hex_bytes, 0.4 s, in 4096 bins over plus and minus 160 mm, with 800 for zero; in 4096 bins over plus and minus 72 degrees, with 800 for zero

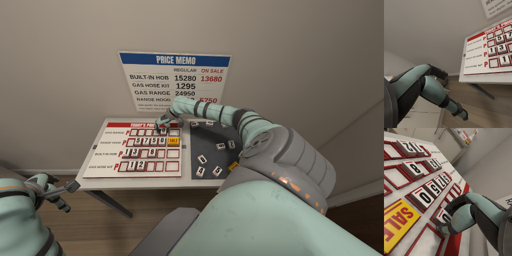R -126 601 491, 0 100 0, -100 0 -2, 27, tips 12 18 105, 18 59 105, 4 58 105. L -327 413 114, 0 100 0, 73 0 -69, 81, tips 13 10 103, 18 -89 104, 3 -90 105. Base. Head -47 47. Camera 631, 4 76 65, 100 -5 0

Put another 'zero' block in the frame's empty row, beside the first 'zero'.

8008008008008008007E58007CB80080186A8028028517FB800800800800800800000800800800800800800800800800800800800800800
